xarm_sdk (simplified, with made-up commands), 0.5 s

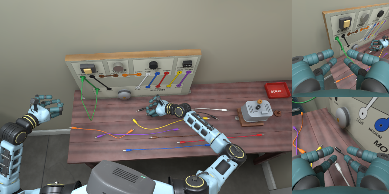R 546 -109 873, 39 73 -56, 88 -48 -1, 25, tips 19 -21 109, 19 21 110, -19 17 131, -19 -16 131. L 470 290 1139, 79 -45 -42, -49 -87 0, 25, tips 19 20 109, 19 -21 109, -19 -17 131, -19 17 131. Base. Camera 25 -70 1996, 46 -2 -89, -5 -100 0
right.set_servo_cartesian([546.3, -108.8, 873.1, -179.5, -56.2, 61.0])
right.set_gripper_position(191)
right.move_thumb(18.6, -20.7, 109.2)
right.move_index(18.6, 20.6, 109.5)
right.move_middle(-18.6, 16.7, 131.1)
right.move_ring(-18.6, -16.5, 131.1)
left.set_servo_cartesian([469.8, 289.6, 1139.3, -179.7, -65.2, -29.8])
left.set_gripper_position(193)
left.move_thumb(18.6, 20.4, 109.4)
left.move_index(18.6, -21.1, 109.4)
left.move_middle(-18.6, -16.6, 131.3)
left.move_ring(-18.6, 16.7, 131.1)
base.move(0.0, 0.0, 0.0)

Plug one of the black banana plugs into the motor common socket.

right.set_servo_cartesian([557.5, -68.3, 859.4, -179.8, -64.6, 89.5])
right.move_thumb(18.6, -21.0, 108.9)
right.move_index(18.6, 20.5, 109.7)
right.move_middle(-18.6, 16.3, 130.9)
right.move_ring(-18.6, -16.3, 131.1)
left.set_servo_cartesian([470.2, 289.9, 1139.1, -179.7, -65.2, -29.8])
left.set_gripper_position(192)
left.move_thumb(18.6, 19.9, 108.8)
left.move_index(18.6, -21.3, 109.5)
left.move_ring(-18.6, 17.2, 130.7)
base.move(0.1, 0.0, 0.0)
